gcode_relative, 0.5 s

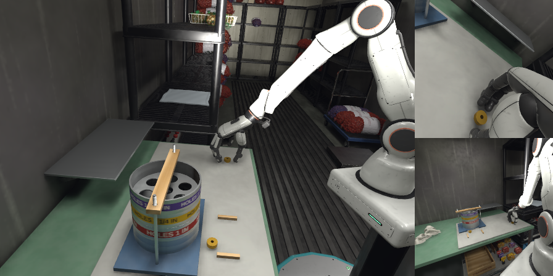R 480 -366 33, 0 0 -100, 96 -29 0, 47, tips 22 33 176, 33 101 178, 9 101 178, -14 57 93, -30 55 85. Base. Camera 817 531 571, -23 -87 -43, -97 23 6

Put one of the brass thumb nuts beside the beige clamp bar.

G91 G1 X-0.1 Y-0.1 Z0.9 A0.0 B0.0 C0.0 S23.0
M100 (thumb) 0.6 5.2 0.1
M100 (index) 0.0 -7.5 0.1
M100 (middle) 0.0 -8.6 0.0
